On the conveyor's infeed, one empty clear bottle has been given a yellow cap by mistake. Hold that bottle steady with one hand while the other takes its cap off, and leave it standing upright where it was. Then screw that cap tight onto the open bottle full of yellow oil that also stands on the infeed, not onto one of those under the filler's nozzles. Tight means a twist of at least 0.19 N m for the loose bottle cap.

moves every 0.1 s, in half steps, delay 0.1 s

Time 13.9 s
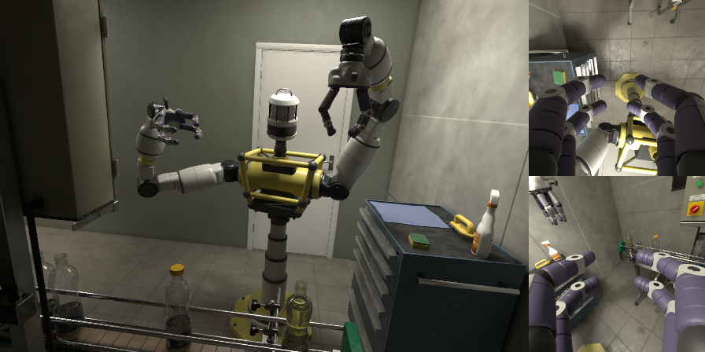C515 R417534562562522425422522442082t529445734i529553734m471553734r471447734e335625654 L577518510500600500401500516046t529542735i529470735m471470735r471530735e642492588

R500458500e497458510 L500460500t500487500i500506500m500506500r500494500e500458500
R500460500e497460510 L500462500t500487500i500506500m500506500r500494500e502458500
R500460500e497458508 L500458500i500502499m500502499r500498499e500458500
R500460500e497458508 L500458498t500495498i500510497m500510497r500490497e500458500
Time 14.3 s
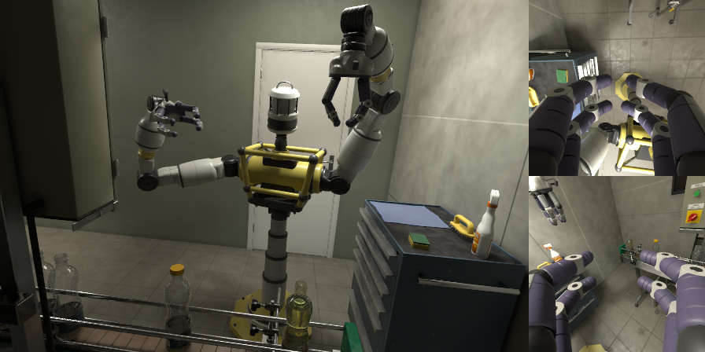C515 R417527562562522425422522442089t529443735i529558735m471558735r471442735e335618655 L577511510500600500401500516023t529527735i529478735m471478735r471522735e642486588

R500458500e497456508 L500456498t500489495i500519492m500519492r500481492e498456500
R500458500e497456508 L500458500t500499500i500499500m500499500r500501500e498458500
R500458500e497458508 L498460500t500494499i500504499m500504499r500496499e500458500
R500460500e497458508 L498462500t500490497i500509496m500513495r500487495e502458500
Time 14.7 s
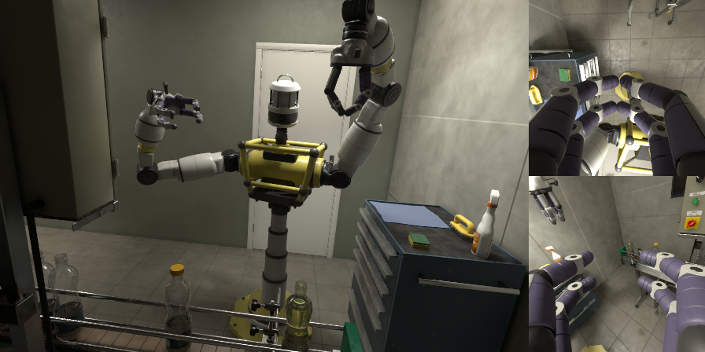C515 R417518562562522425422522442089t529443735i529558735m471558735r471442735e334608657 L577502509500600500401500516000t529517732i529492730m471489731r471511731e642477588

R500458500e497456508 L500460500t500486494i500518492m500519492r500481492e500456500
R498458500e497456508 L500458500t500505503i500490504m500492503r500508503e500458500
R498460500e497458508 L500460500m500490503r500510503e500460500
R500460500e497458508 L500458500t500506503i500489504e500458500
